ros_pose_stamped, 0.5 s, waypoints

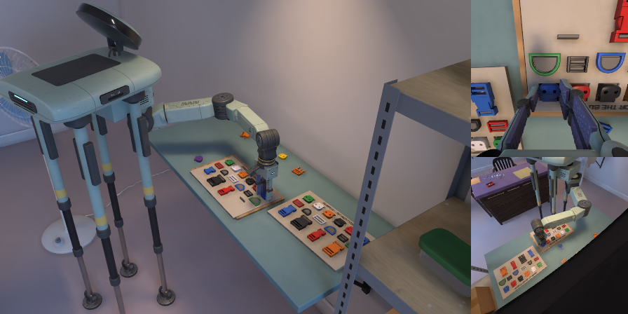R 309 -599 29, 0 0 -100, 34 94 0, 36. Base. Camera -766 -1286 1042, 66 51 -55, 61 -79 0
pose: {position: {x: 0.3090, y: -0.5986, z: 0.0290}, orientation: {x: 0.172, y: 0.985, z: 0.001, w: 0.002}}
gripper: {position: 0.0361}
base: {forward: 0.0000, left: 0.0000, turn_left: 0.000}

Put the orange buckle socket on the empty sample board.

pose: {position: {x: 0.3100, y: -0.5979, z: 0.0405}, orientation: {x: 0.172, y: 0.985, z: 0.002, w: -0.002}}
gripper: {position: 0.0407}
